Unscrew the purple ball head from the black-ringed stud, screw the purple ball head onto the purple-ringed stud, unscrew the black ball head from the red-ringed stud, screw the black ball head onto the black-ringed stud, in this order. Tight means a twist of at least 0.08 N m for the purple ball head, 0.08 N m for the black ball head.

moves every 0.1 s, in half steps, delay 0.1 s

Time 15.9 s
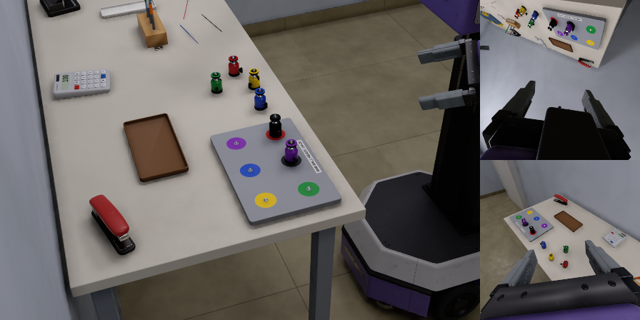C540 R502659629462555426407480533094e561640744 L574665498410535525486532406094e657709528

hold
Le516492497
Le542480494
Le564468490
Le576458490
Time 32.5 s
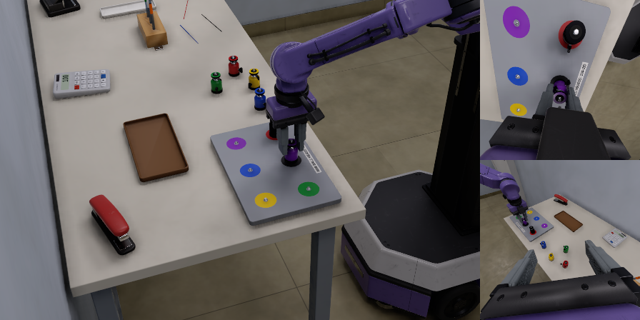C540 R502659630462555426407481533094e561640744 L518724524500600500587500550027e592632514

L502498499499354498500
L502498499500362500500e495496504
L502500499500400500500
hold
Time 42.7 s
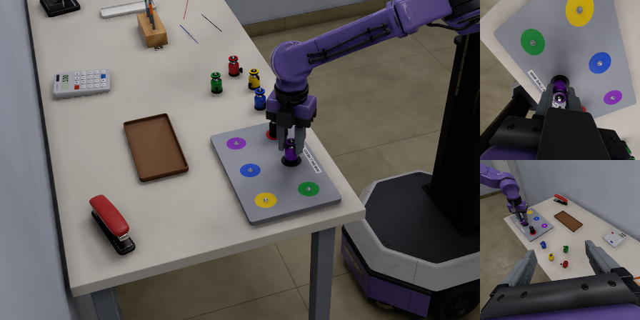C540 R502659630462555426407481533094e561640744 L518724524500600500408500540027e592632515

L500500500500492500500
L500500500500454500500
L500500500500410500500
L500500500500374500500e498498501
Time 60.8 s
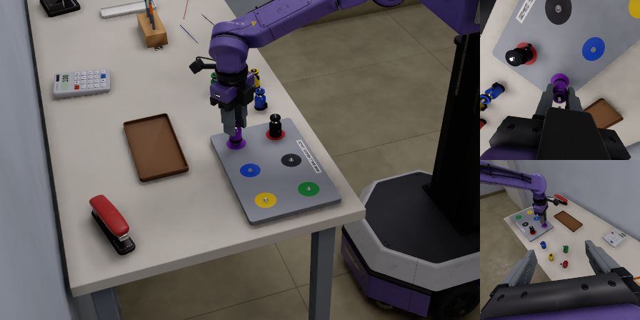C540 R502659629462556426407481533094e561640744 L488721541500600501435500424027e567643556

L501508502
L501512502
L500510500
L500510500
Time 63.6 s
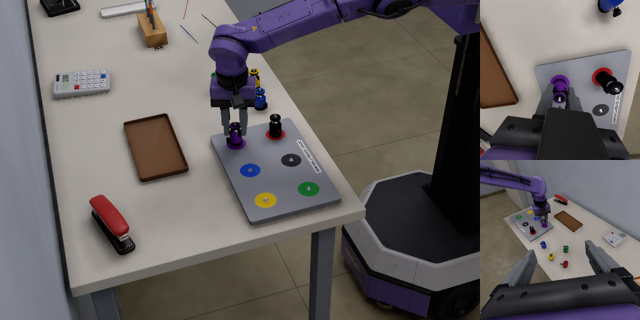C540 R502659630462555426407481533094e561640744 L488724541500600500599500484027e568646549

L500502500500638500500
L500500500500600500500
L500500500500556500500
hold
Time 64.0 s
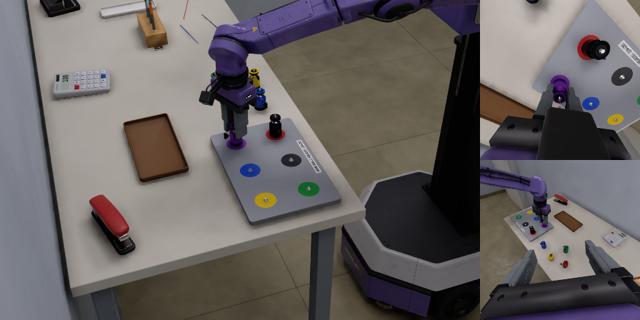C540 R502659630462555426407481533094e561640744 L488724541500600500565500424027e568646547

hold
hold
hold
L498500501500482500511
L500498500500462500500
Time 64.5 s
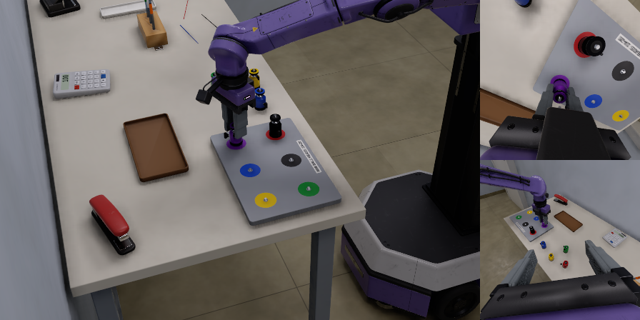C540 R502659630462555426407481533094e561640744 L488724541500600500562500422037e568646547

L500496500500424500500
L500496500500394500500
L500496500500372500500
L500498500500362500500
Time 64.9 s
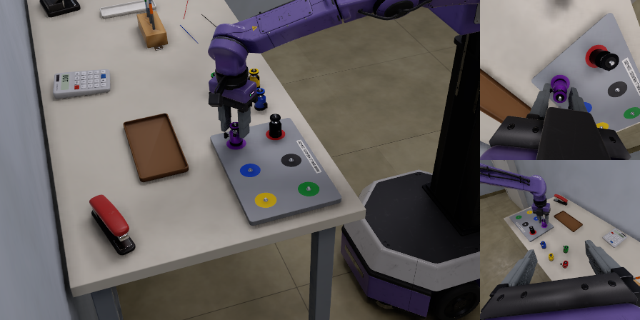C540 R502659630462555426407481533094e561640744 L488723541500600500588500453038e568645548

L499498498500358500500
L500500500500358500500
L502500499500358500500
L502500499500358500500
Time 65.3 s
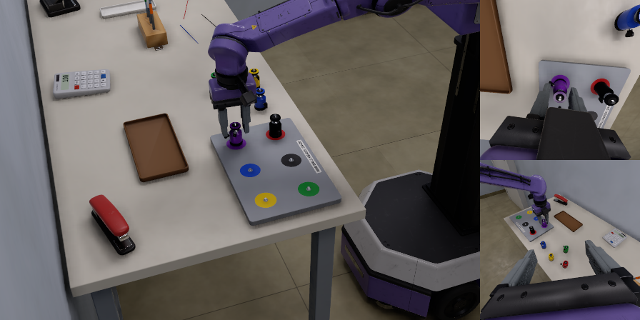C540 R502659630462556426407481533094e561640744 L487723541500600500595500530038e568645550

L502500499502358499500
L500500500502358499500
L500500500500358500500
L500500500500358500500
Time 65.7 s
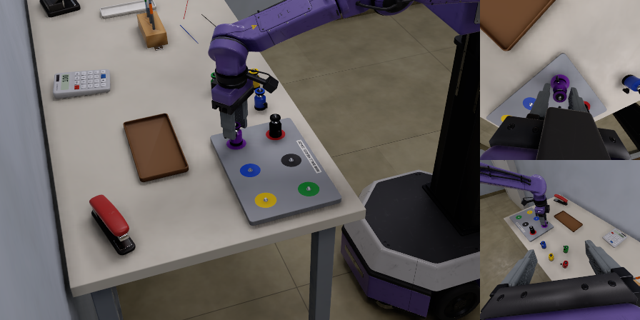C540 R502659629462556426407481533094e561640744 L487723541500600500535500594038e567645552

L501500502500358500500
L500500500500358500500
L500500500500358500500
L500500500500358500500
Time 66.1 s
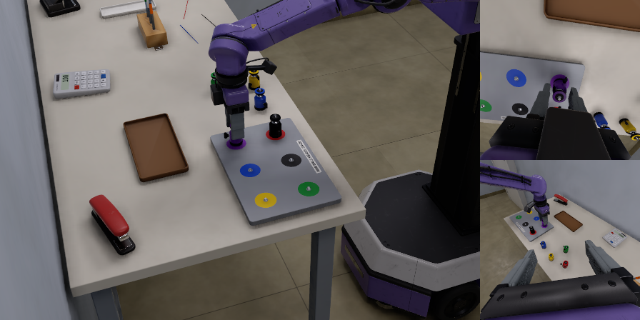C540 R502659630462555426407481533094e561640744 L488723541500600500467500594038e567644553

L500500500500358500500
L500502500500358500500
L500502500500358500500
L500504500500358500500
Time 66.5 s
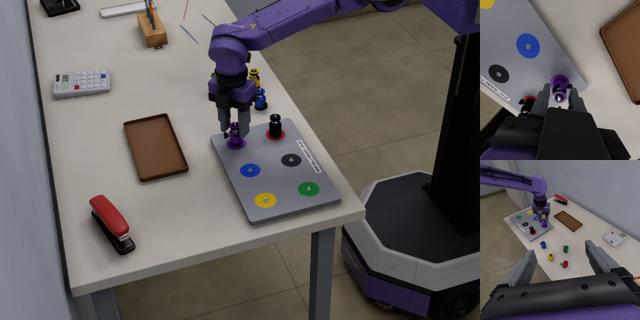C540 R502659630462555426407481533094e561640744 L487723541500600500409500542038e567644555

L502504499500358500500
L502504499500364500500
L500502500500402500500
L500500500500444500500
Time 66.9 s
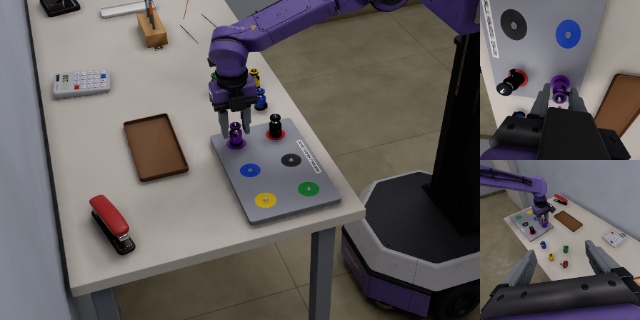C540 R502659630462556426407481533094e561640744 L488724541501600500406501465038e567645556

hold
L500500500500494500462
hold
hold
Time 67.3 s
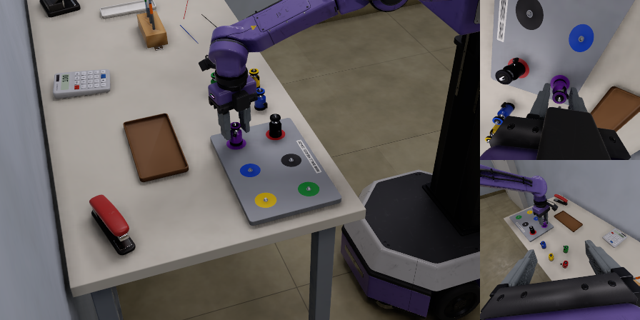C540 R502659630462555426407481533094e561640744 L488724541501600500413501451027e566645556

hold
L500500500500508500500
L500500500501546502500
L500500500501590502500
L500500500500626500500
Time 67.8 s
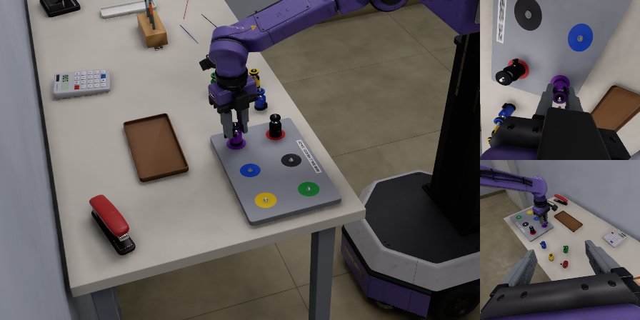C540 R502659630462555426407481533094e561640744 L488724541501600500410500456027e566645556

L500500500498640501500
L500500500500644500500
L500500500501644502500
L500500500500646500500
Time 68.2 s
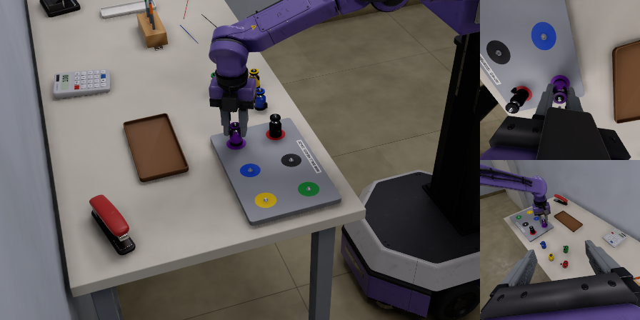C540 R502659629462555426407481533094e561640744 L488724541500600500404500527027e567645555

L500500500500646500500
L500500500500646500500
L500500500500646500500
L500500500500646500500
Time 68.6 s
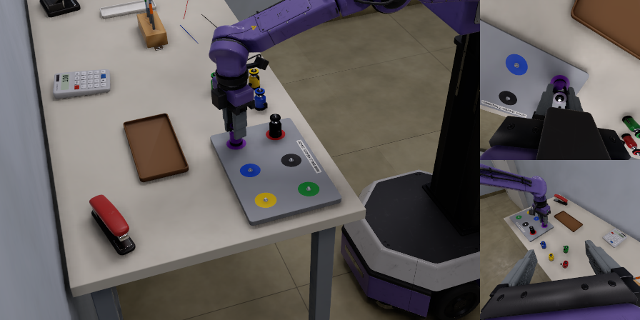C540 R502659629462555426407481533094e561640744 L488724541500600500455500589027e567645554

L500500500500646500500
L500500500500644500500
L500500500500644500500
L500500500500646500500
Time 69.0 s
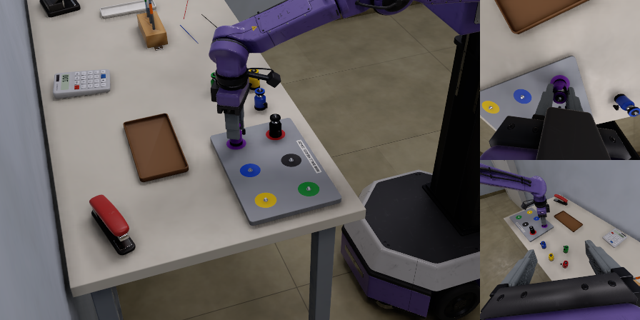C540 R502659629462555426407481533094e561640744 L488724541500600500534500594027e567645552

L500500500500646500500
L500500500500646500500
L500500500500644500500
L500500500500646500500
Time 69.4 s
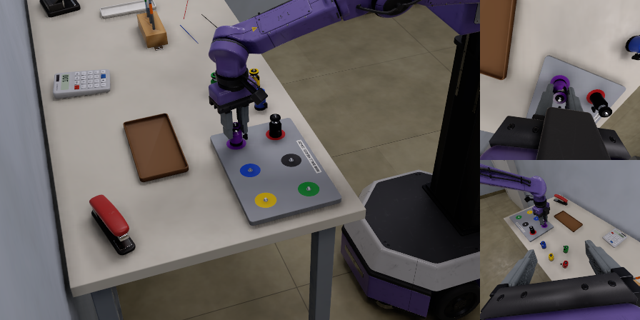C540 R502659630462555426407481533094e561640744 L488724541500600500596500530027e568645550

L500500500500646500500
L500500500500646500500
L500500500500644500500
L500500500500644500500
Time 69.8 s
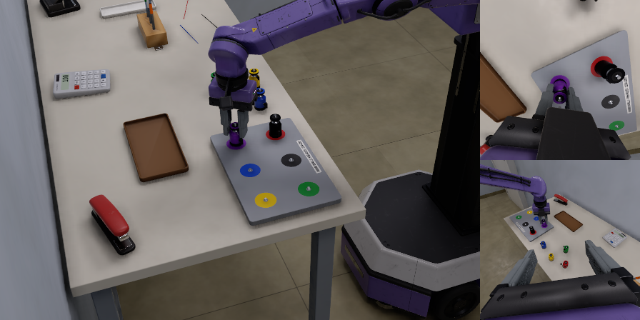C540 R502659630462555426407481533094e561640744 L488724541500600500591500459027e568646549

L500500500500638500500
L500500500500600500500
L500500500500556500500
hold
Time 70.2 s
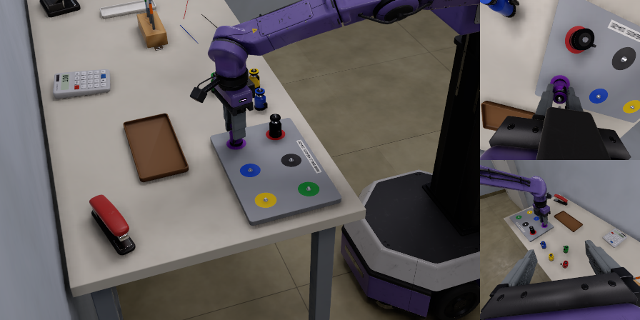C540 R502659630462555426407481533094e561640744 L488724541500600500538500408027e568647547

hold
hold
hold
L500498500500466500511
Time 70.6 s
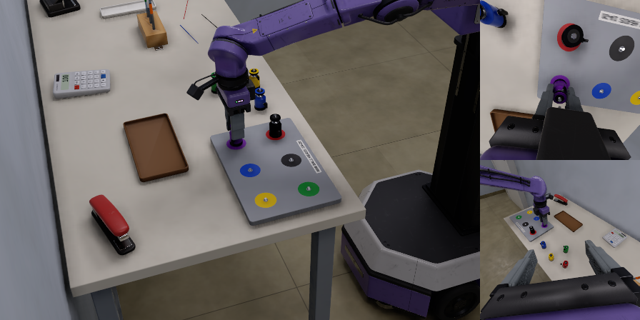C540 R502659630462555426407481533094e561640744 L488724541500600500530500405027e568647547

L500496500500428500500
L500496500500390500500
L500494500500368500500
L500496500500358500500
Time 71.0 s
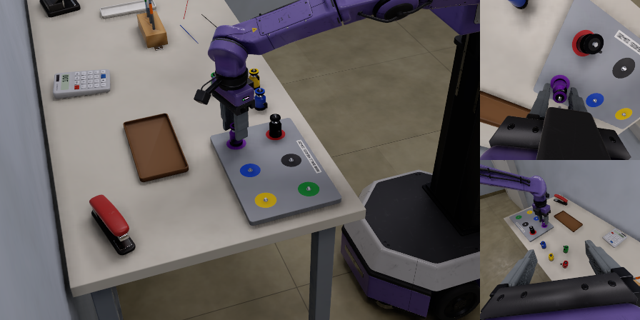C540 R502659629462556426407481533094e561640744 L488724541500600500565500424038e568646548

L500496500500354500500
L500498500500352500500
L500498500500352500500
L500498500500352500500
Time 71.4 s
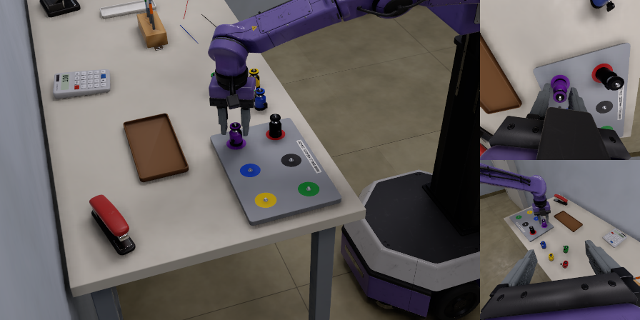C540 R502659629462556426407481533094e561640744 L487723541500600500600500506038e568645550

L502500499500352500500
L500500500500352500500
L502500499502352499500
L500500500502352499500
